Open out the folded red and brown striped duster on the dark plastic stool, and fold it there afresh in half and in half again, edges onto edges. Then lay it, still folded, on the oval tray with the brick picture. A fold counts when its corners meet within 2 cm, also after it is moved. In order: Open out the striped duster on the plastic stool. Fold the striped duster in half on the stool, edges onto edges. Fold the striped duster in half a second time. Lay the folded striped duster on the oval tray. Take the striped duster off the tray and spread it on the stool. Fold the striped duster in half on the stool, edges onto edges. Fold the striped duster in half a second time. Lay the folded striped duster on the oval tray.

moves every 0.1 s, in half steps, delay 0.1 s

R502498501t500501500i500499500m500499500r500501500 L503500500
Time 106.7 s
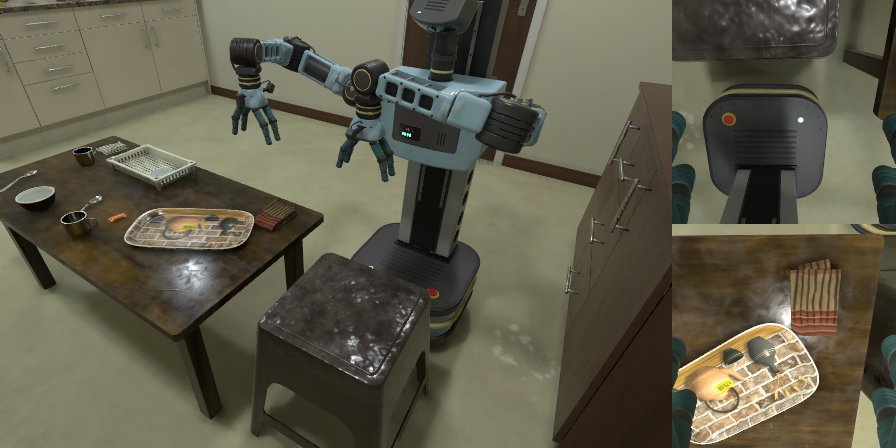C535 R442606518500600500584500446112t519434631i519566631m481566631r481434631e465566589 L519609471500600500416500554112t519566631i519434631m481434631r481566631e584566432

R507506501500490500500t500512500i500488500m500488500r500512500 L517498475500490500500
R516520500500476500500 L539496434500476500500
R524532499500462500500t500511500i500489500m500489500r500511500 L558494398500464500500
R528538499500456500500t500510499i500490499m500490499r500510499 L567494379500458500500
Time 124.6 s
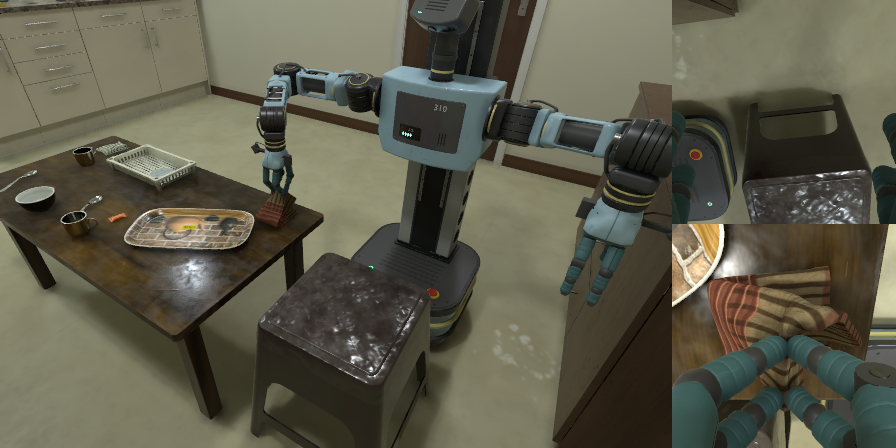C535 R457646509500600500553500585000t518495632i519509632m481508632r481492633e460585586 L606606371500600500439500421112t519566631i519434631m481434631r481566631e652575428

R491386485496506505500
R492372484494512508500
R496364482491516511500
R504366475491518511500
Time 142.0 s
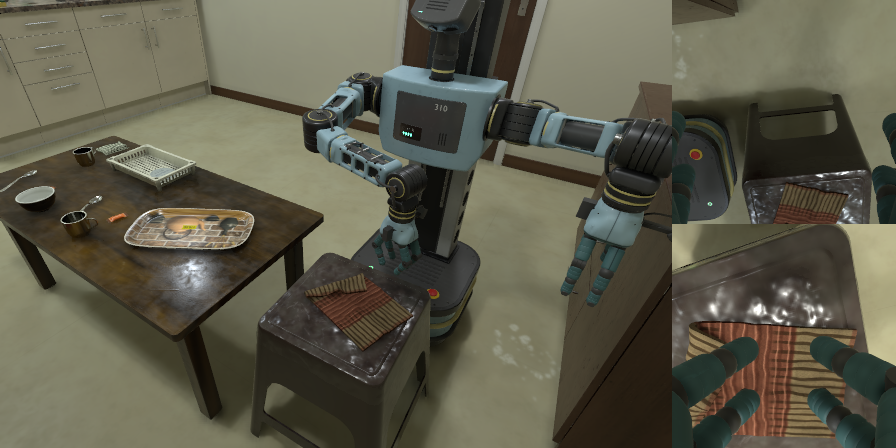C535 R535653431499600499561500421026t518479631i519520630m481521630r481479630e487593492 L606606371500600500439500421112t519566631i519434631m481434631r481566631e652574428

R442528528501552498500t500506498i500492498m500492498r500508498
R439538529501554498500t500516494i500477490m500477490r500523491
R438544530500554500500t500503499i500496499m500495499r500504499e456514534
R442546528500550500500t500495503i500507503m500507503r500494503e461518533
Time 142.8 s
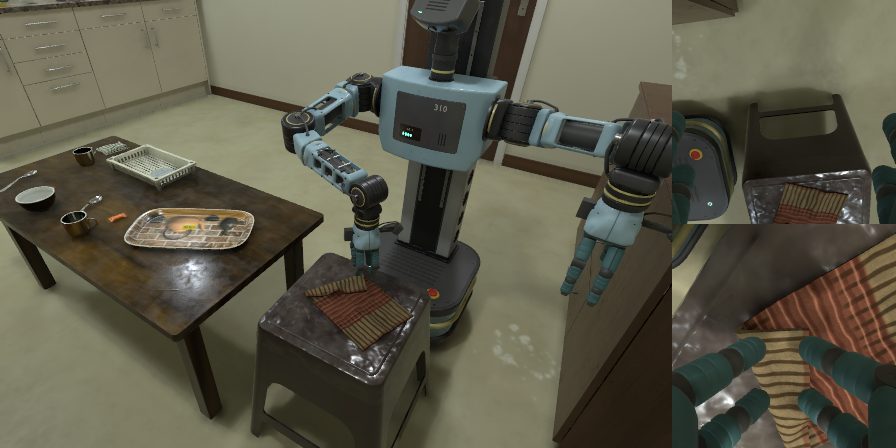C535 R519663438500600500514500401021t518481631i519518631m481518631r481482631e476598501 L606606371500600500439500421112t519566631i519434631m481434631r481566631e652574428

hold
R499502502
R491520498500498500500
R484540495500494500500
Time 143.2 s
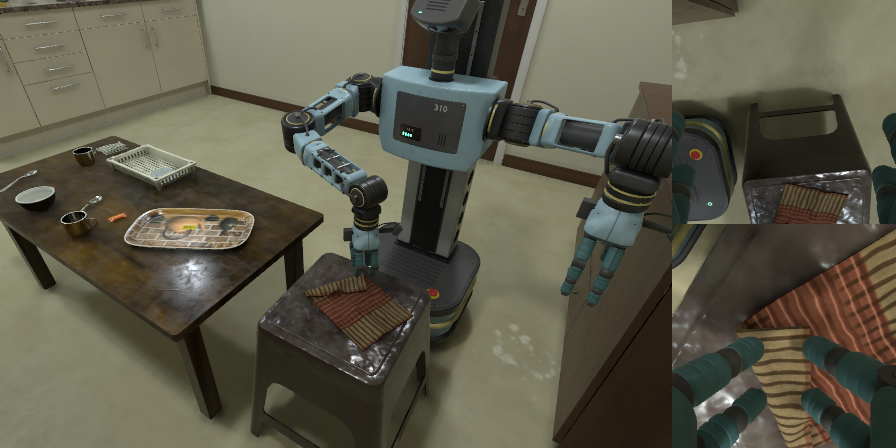C535 R518664438500600500514500401022t518481631i519519631m481519631r481481631e476598501 L606606371500600500439500421112t519566631i519434631m481434631r481566631e652574428

R479556494500492500500
R479558494500492500500
R485552496
R491542498
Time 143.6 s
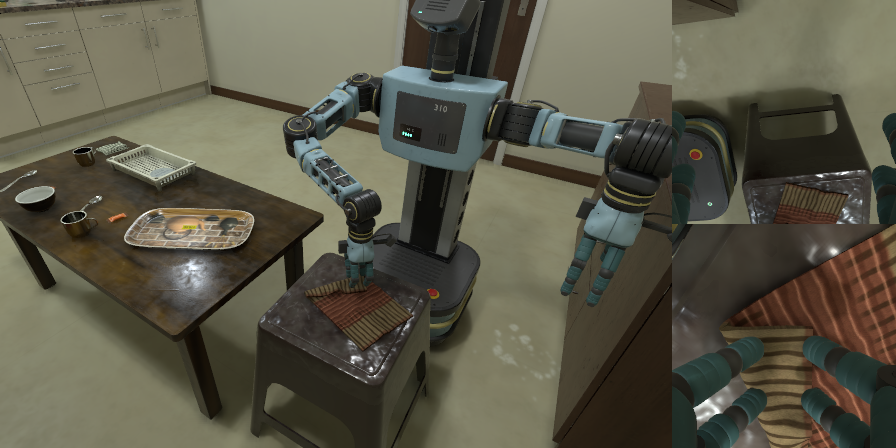C535 R515674437500600500518500402022t518481631i519519631m481519631r481481631e477602501 L606606371500600500439500421112t519566631i519434631m481434631r481566631e652574428

R497524500
R499510502
hold
R499502502
hold
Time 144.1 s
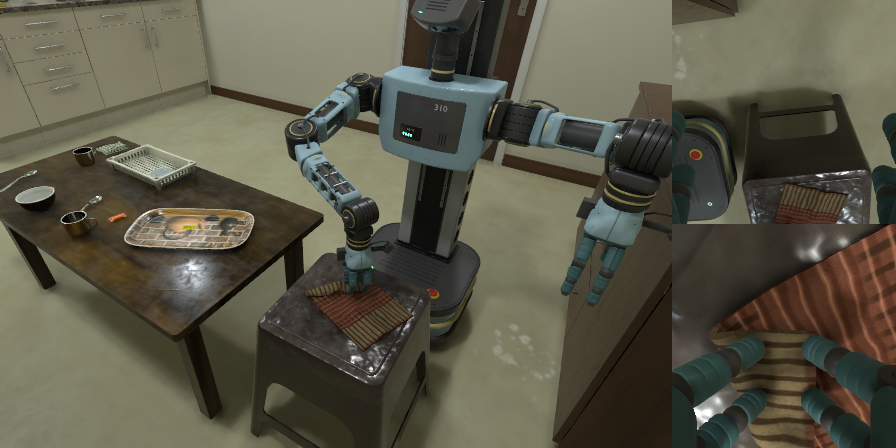C535 R515677436500600500519500402022t518481631i519519631m481519631r481481631e478604501 L606606371500600500439500421112t519566631i519434631m481434631r481566631e652574428

Rt500505500i500495500m500496500r500505500
hold
Rt500505500m500496500r500505500
Rt500505500i500495500m500495500r500505500
Rt500505500i500495500r500505500
Rt500505500i500495500m500495500r500505500
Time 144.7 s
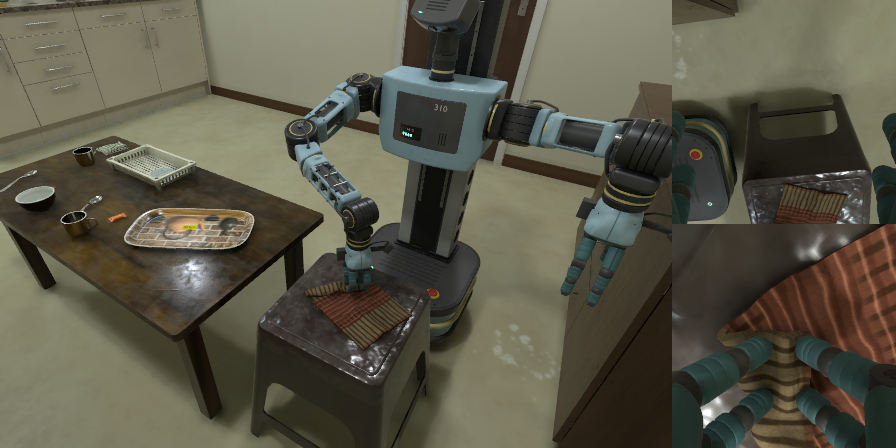C535 R514677436500600500519500402011t518487631i519514631m481514631r481486631e478604501 L606606371500600500439500421112t519566631i519434631m481434631r481566631e652574428

Rt500505500i500495500m500495500r500505500
Rt500505500i500495500m500495500r500505500
Rt500506500i500494500m500495500r500506500
Rt500507499i500494499m500495500r500506499
Rt500502499i500498499m500494500r500507499
Rr500508499
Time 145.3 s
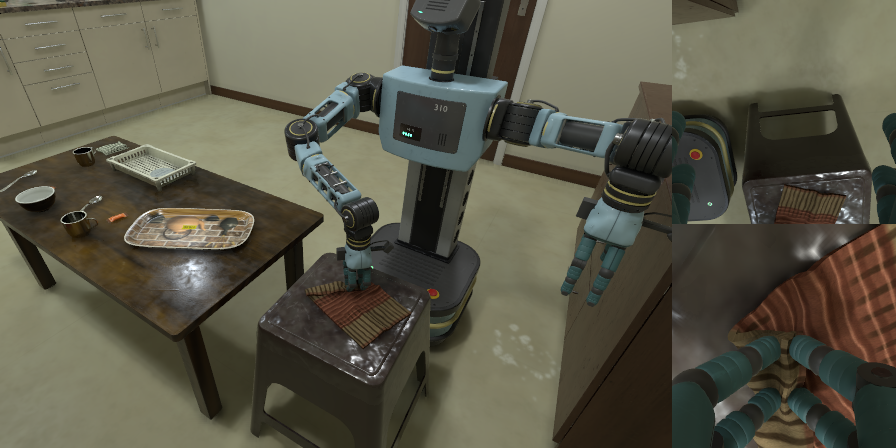C535 R514677436500600500519500402004t518491632i519511632m481509633r481491633e478604501 L606606371500600500439500421112t519566631i519434631m481434631r481566631e652574428

Rt500508497i500489496m500491496r500510496
Rt500519491i500474486m500476486r500525485
Rt500527484i500463475m500464474r500537473
Rt500529481i500460470m500461470r500539469
R499500504498500499500
R494480511489500494500
R490460520480500490500
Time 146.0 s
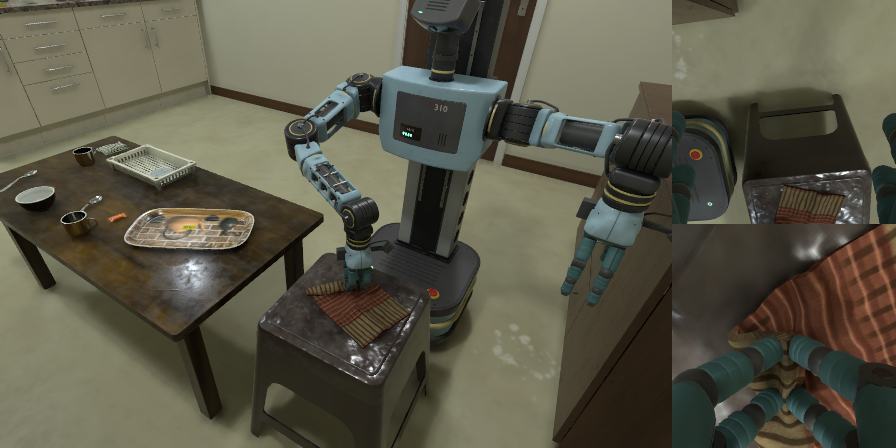C535 R514676437500600499519499402000t518493632i519510632m481508632r481492632e476604502 L606606371500600500439500421112t519566631i519434631m481434631r481566631e652574428

R483446528473494486500
R484448533470488487500e433476569
R484456533469478488500e440482573
R484464533467472490500
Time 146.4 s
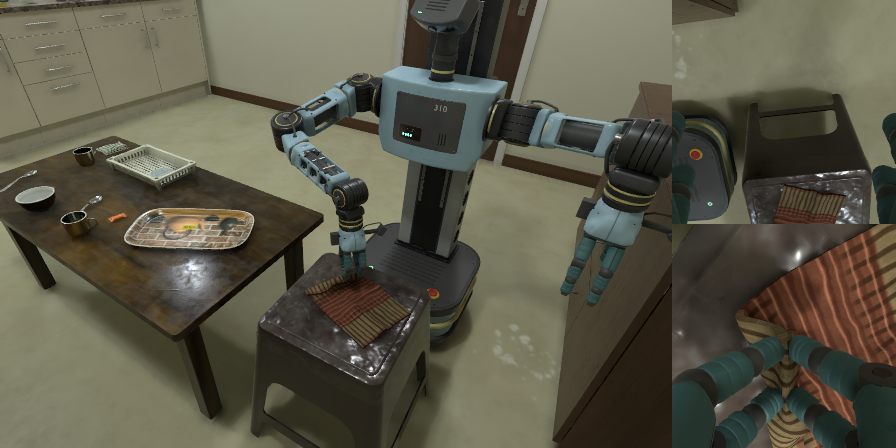C535 R512668441508598482524480405000t518494631i519510632m481509632r481492632e465600514 L606606371500600500439500421112t519566631i519434631m481434631r481566631e652574428

R484472533467470490500
R481478534469468491500
R484488533469468488500
R484496533471468485500t500527482
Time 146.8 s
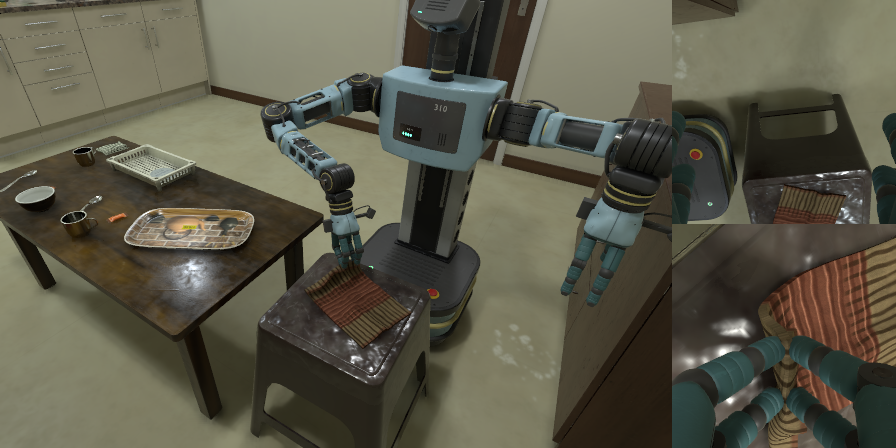C535 R509663446519592466539461417000t519494631i519510632m481509632r481492632e457600528 L606606371500600500439500421112t519566631i519434631m481434631r481566631e652574428

R486506534472468481500
R484512533473468479500
R484518533475468477500
R482522532476468479500
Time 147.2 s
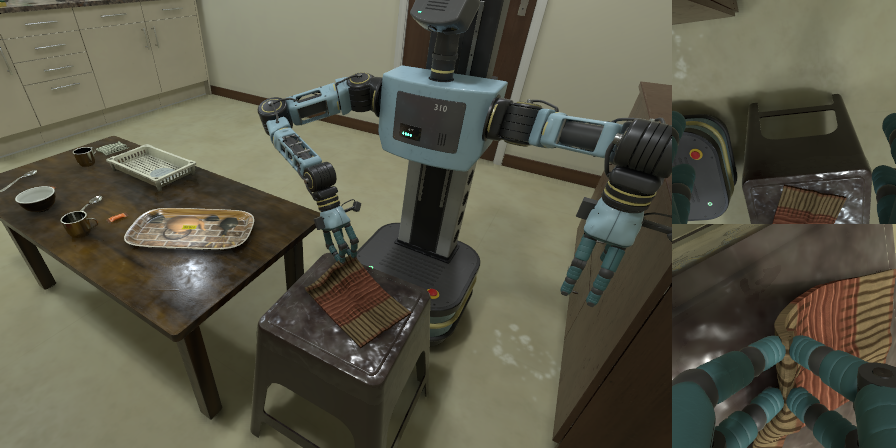C535 R507665452537582457548444433000t519494631i519510632m481509632r481493632e454602542 L606606371500600500439500421112t519566631i519434631m481434631r481566631e652574428

R474524536482468481500
R465526538491468485500
R457526542499468489500
R457522542502470491500
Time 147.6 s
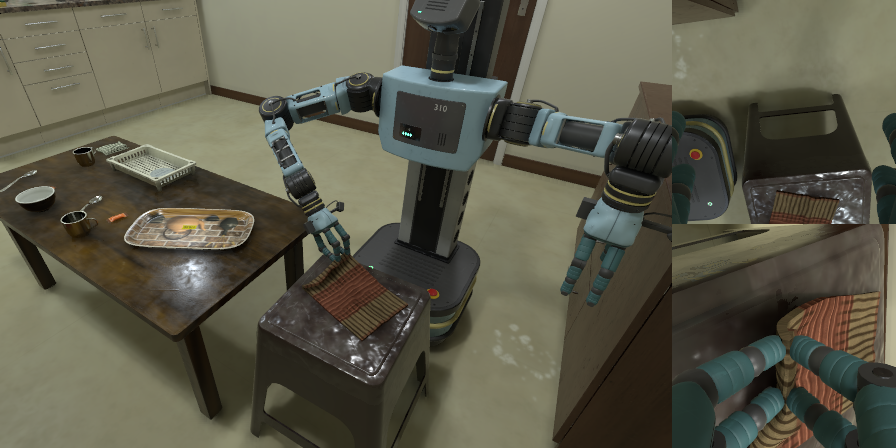C535 R502669458552575460553434446000t519494631i519510632m481509632r481493632e454604550 L606606371500600500439500421112t519566631i519434631m481434631r481566631e652574428

R468514531
R485506516501488498500
hold
hold
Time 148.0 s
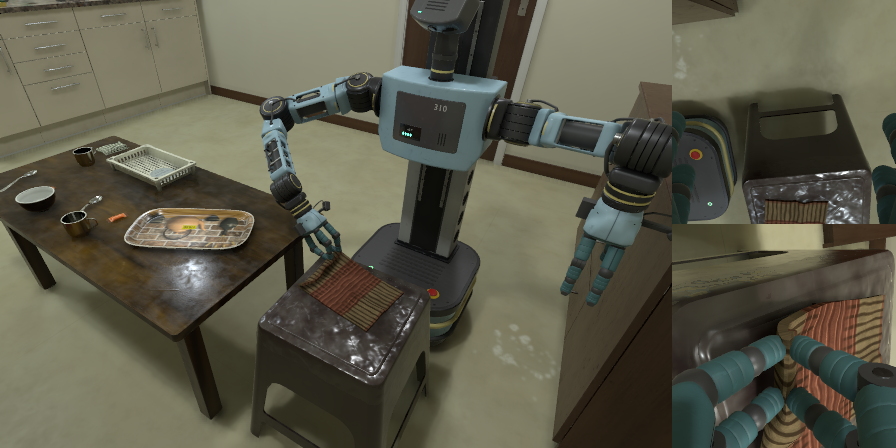C535 R498671462557574465556434451000t519494631i519510632m481509632r481493632e454604552 L606606371500600500439500421112t519566631i519434631m481434631r481566631e652574428

hold
Rt499526483i500460471m500462471r500538470
Rt499515490i500472482m500473482r500526482
Rt499494498i500498495m500499495r500500495
Rt499478500i500518499m500519499r500480499
Rt500476501i500522500m500523500r500476500
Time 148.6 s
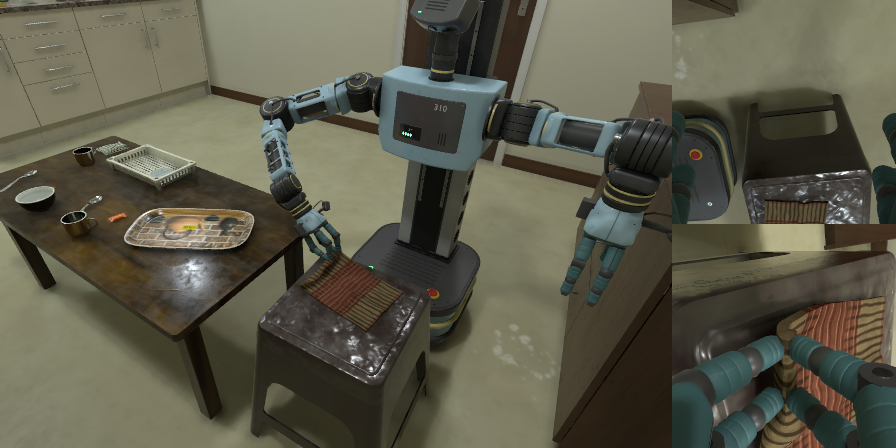C535 R498671462557574466556434451003t519491629i519510630m481509630r481491630e454604552 L606606371500600500439500421112t519566631i519434631m481434631r481566631e652574428

Rt500479501i500522501m500523501r500476501
Rt500491500i500511500m500511500r500488500
Rt500498500i500504500r500497500
R496498502t500501500
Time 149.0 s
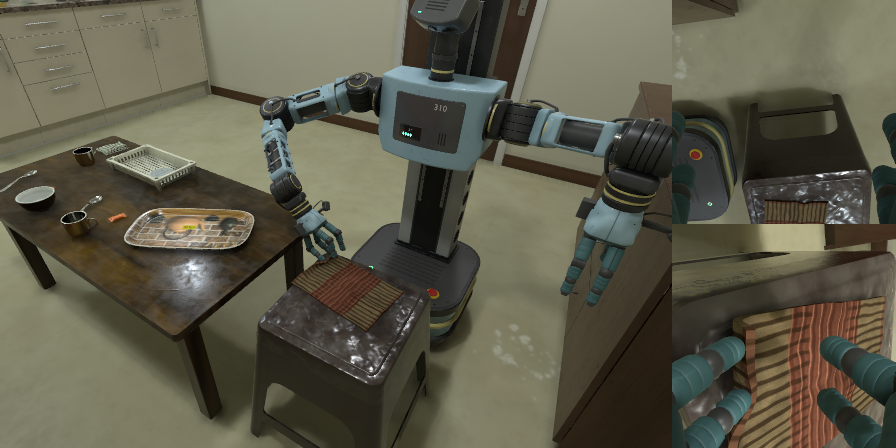C535 R498671462557574466556434451046t519468631i519531631m481531631r481469631e454604552 L606606371500600500439500421112t519566631i519434631m481434631r481566631e652574428

R477494513t500504499i500494499m500494499r500506499
R460486522500500503500t500509498i500485497m500485497r500514497
R455468525507500513500t500500501i500500501m500500501r500500501
R464452520516500525500t500498501i500504501m500504501r500496501e490458503
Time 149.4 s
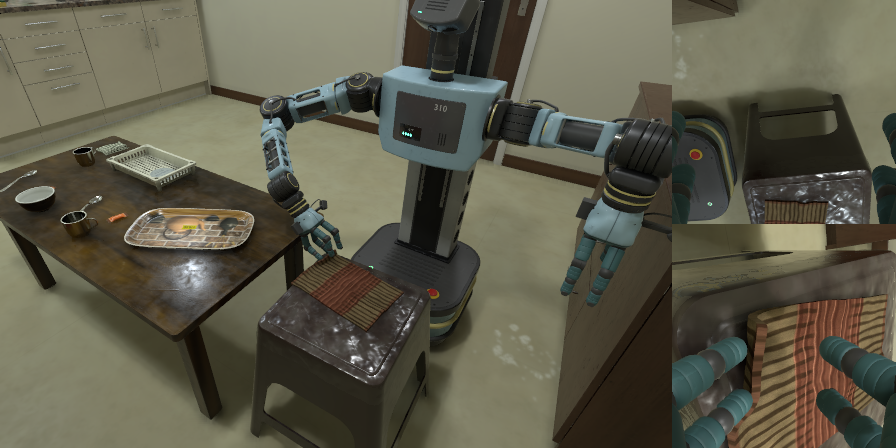C535 R494670464557575466557434450033t519474630i519523630m481523629r481476630e453602555 L606606371500600500439500421112t519566631i519434631m481434631r481566631e652574428

R483440505525500540500
R503434487532500550500
R522438466534496557500t500499500
R532446449533494559500
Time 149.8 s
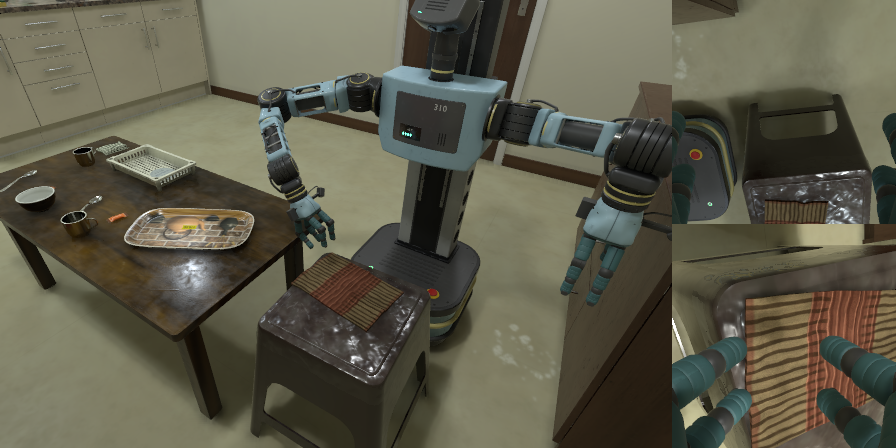C535 R491660465538590478570457443043t519470631i519529631m481530631r481470631e452595547 L606606371500600500439500421112t519566631i519434631m481434631r481566631e652574428

R542454437531494560500
R545460433528494558500
R534472453521496542500
R519484476
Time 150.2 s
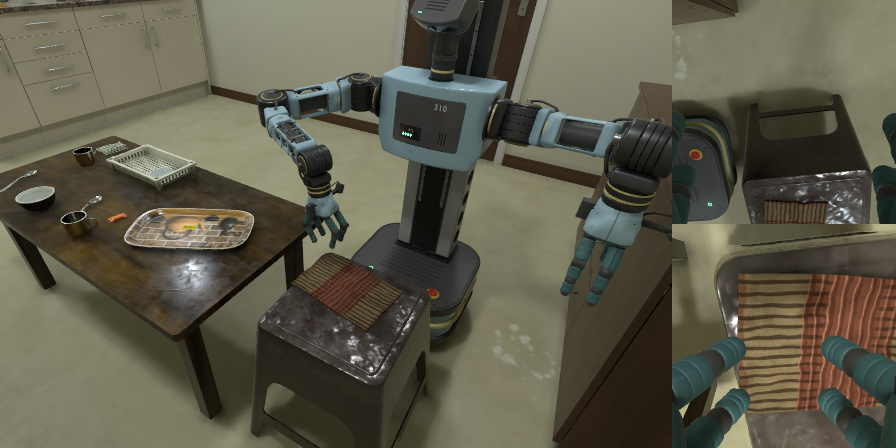C535 R497653454505600497581494441044t519470631i519530631m481530631r481470631e459590521 L606606371500600500439500421112t519566631i519434631m481434631r481566631e652574428

hold
hold
hold
R525504471t500505500i500495500m500495500r500505500
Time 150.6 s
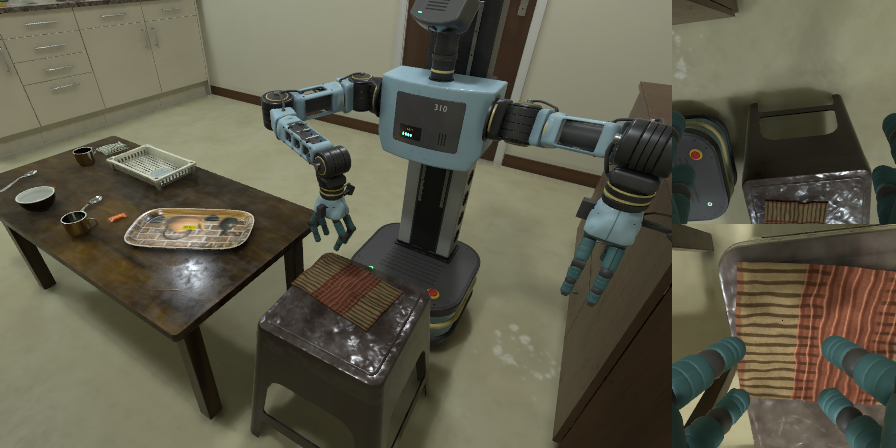C535 R498652453500600500581500441044t519470631i519530631m481530631r481470631e460589519 L606606371500600500439500421112t519566631i519434631m481434631r481566631e652574428

R550510443e543500432
R570514420t500505500i500495500r500505500
R574516416t500505500i500495500m500495500r500505500
R571516419499502502500t500503499i500495499m500495499r500506499
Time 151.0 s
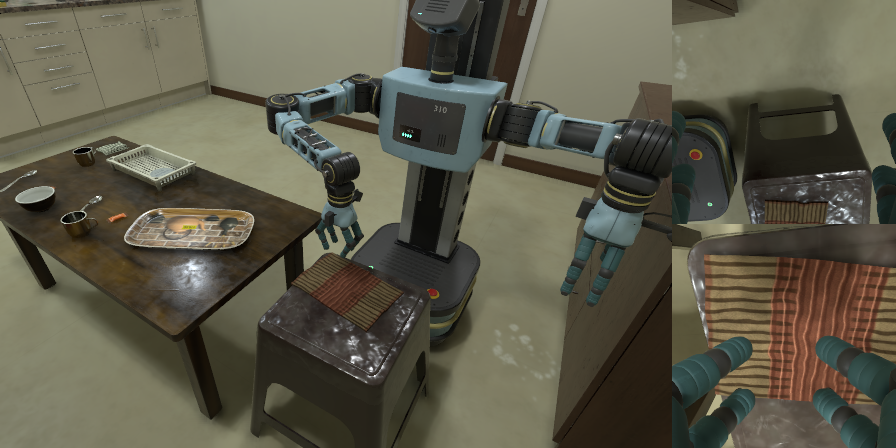C535 R508654441500600501581501441033t519476631i519525631m481525631r481475631e469590506 L606606371500600500439500421112t519566631i519434631m481434631r481566631e651575428

R569522422497506500500t500512496i500482494m500482494r500519494
R568526424497510500500t500504499i500493498m500494498r500507498
R567528425497512500500t500511497i500484495m500484495r500516495
R564530425497514500500t500495502i500508503m500507503r500492503
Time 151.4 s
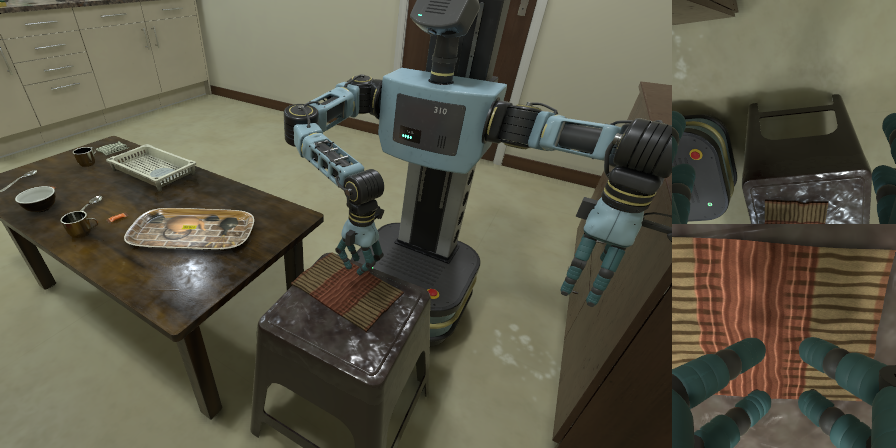C535 R518658429500600501579501438015t519483629i519514628m481515628r481486628e483593494 L606606371500600500439500421112t519566631i519434631m481434631r481566631e651575428

R560528430497514500500m500508503e607516452
R543520452
hold
hold
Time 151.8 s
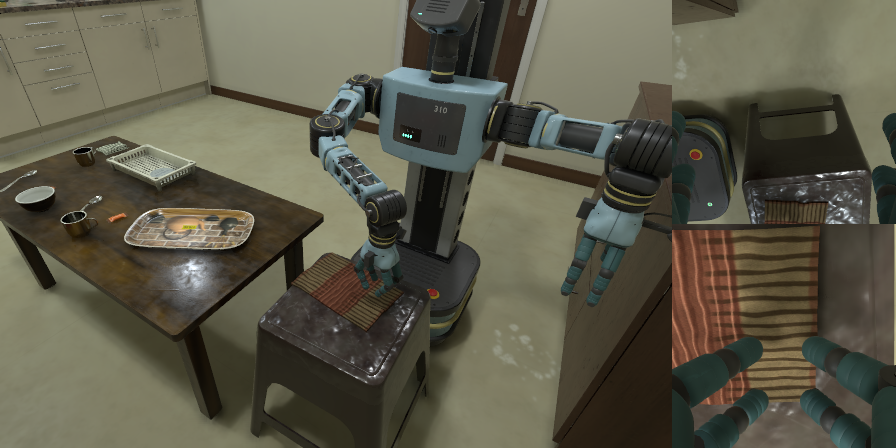C535 R528662418499600501574501433026t519479630i519521631m481520631r481480631e498595488 L607606371500600500439500421112t519566631i519434631m481434631r481566631e652574428

R500500500
hold
hold
R502524504500498500500
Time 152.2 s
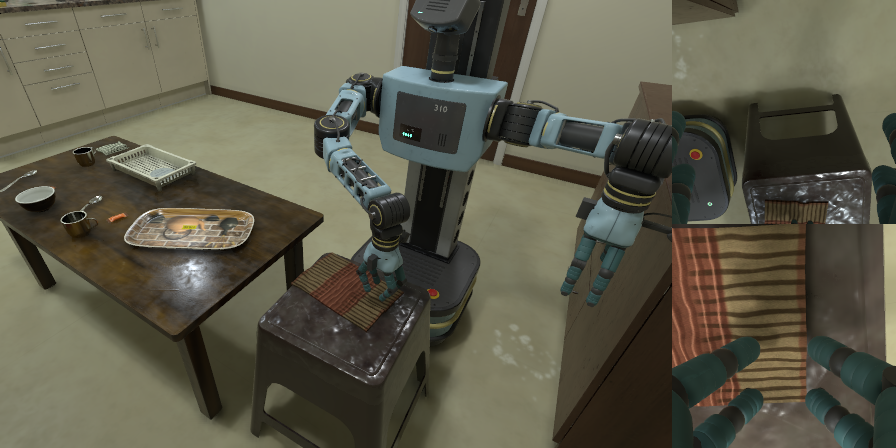C535 R528662418499600500574501433027t519478631i519522631m481522631r481479631e498596488 L606606371500600500439500421112t519566631i519434631m481434631r481566631e652574428

R504550508
R505570509500496500500
R505570509498496499500
R505560507498496499500
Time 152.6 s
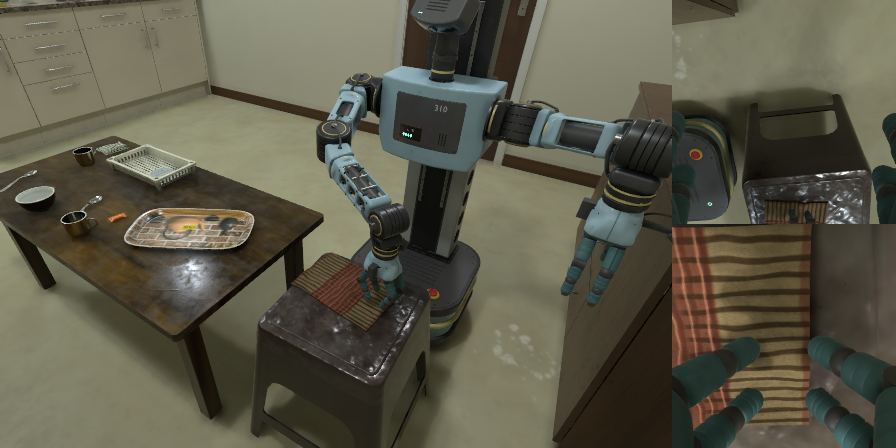C535 R529672419499600500576501434027t519478631i519522631m481522631r481479631e500601488 L606606371500600500439500421112t519566631i519434631m481434631r481566631e652574428

R503546505
R500526503
R500512503
hold
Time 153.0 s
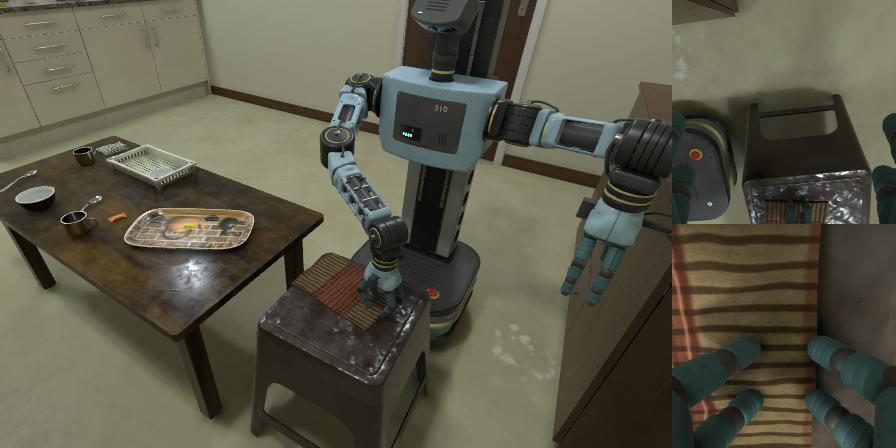C535 R529678419499600500576500435027t519479630i519522631m481522631r481479631e501604488 L606606371500600500439500421112t519566631i519434631m481434631r481566631e652574428

Rt500499501r500499500
hold
R499504502t500503501i500495500m500496500r500504500
Rt500504500
Rt500504500
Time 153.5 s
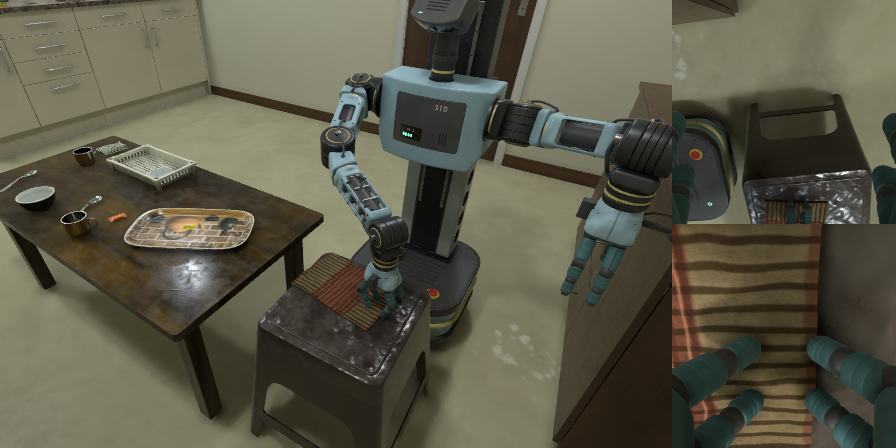C535 R529678419499600500576501435022t519481631i519518631m481519631r481481631e502604488 L606606371500600500439500421112t519566631i519434631m481434631r481566631e652574428

Rt500505500i500495500m500496500r500504500
Ri500495500m500496500r500504500
Rt500504500i500495500m500496500
Rt500504500i500495500m500496500r500504500
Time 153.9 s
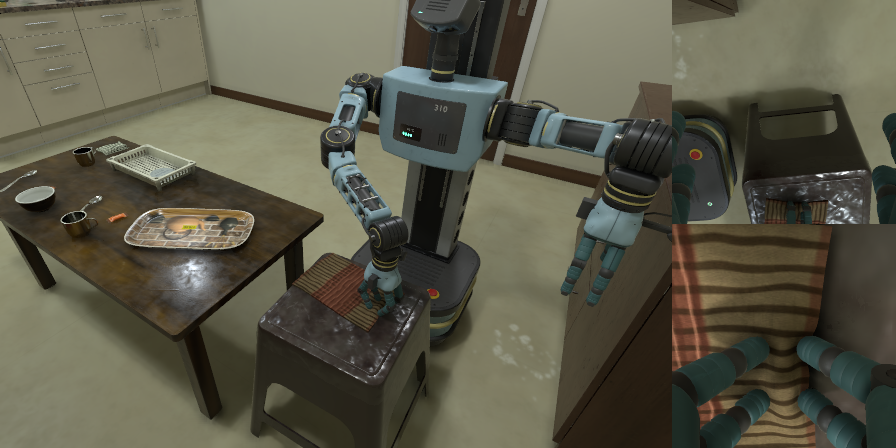C535 R529678419499600500576501435013t519485631i519514631m481515631r481484631e502604488 L606606371500600500439500421112t519566631i519434631m481434631r481566631e652574428

Rt500504500i500495500m500496500
Ri500495500m500496500r500503500
Rt500504501i500495500m500496501r500498501
Ri500495500m500496501r500498501
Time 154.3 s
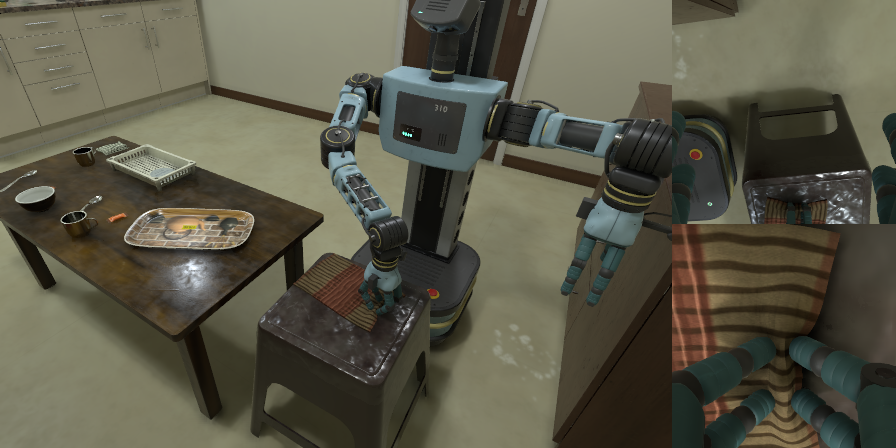C535 R529678419499600500576500435005t519488631i519510631m481511631r481487630e502604488 L606606371500600500439500421112t519566631i519434631m481434631r481566631e652574428

Rt500499501i500495500m500496501
Rt500498500i500494500m500494500
Ri500493499m500494499
Ri500492499m500494499
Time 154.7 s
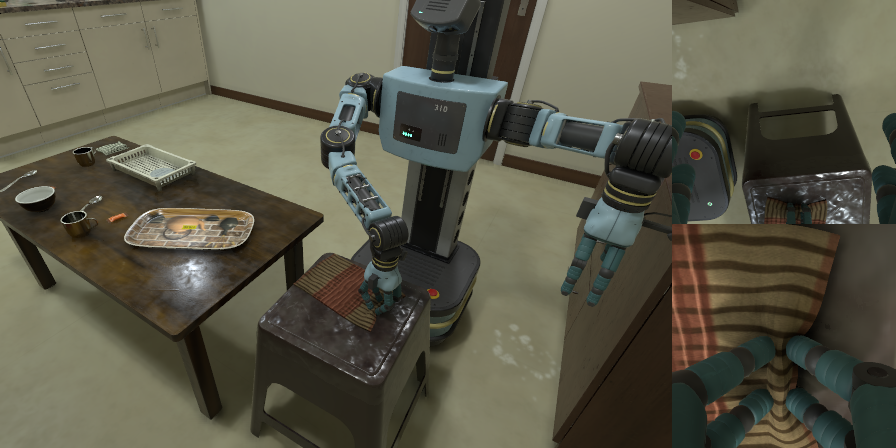C535 R529678419500600500576500435004t519487631i519507632m481506631r481485631e502604488 L607606371500600500439500421112t519566631i519434631m481434631r481566631e652574428

Ri500497499m500494500
Rt500506498i500489495m500492496r500508497
R498506503t500516493i500475485m500478486r500524489
Rt500525486i500464472m500467474r500536478
Rt500527485i500462469m500465471r500538475
